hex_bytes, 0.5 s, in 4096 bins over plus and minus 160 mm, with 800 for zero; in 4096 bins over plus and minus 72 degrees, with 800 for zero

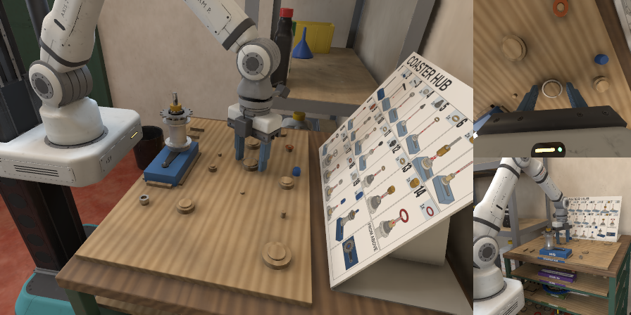R 46 349 560, 0 100 0, 75 0 -66, 57. Camera 1241, 2 52 85, 100 -4 0

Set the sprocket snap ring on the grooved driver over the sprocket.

8018048037F87FD7F7AA5
